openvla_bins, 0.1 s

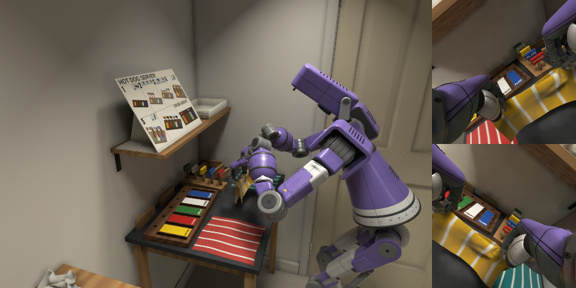R 169 119 1454, 2 94 34, -93 -11 34, 0, tips 18 48 120, 18 62 125, 4 56 126, -12 53 122. L 110 174 1311, 3 94 33, 93 10 -35, 0, tips 17 -55 117, 20 -66 126, 4 -65 124, -13 -61 122. Base. Camera 792, -2 -94 -34

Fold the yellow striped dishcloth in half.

128 128 128 128 128 128 0 128 128 128 128 128 128 128 128 128 128 128 128 128 128 128 128 128 128 0 128 128 128 128 128 128 128 128 128 128 128 128 125 140 125
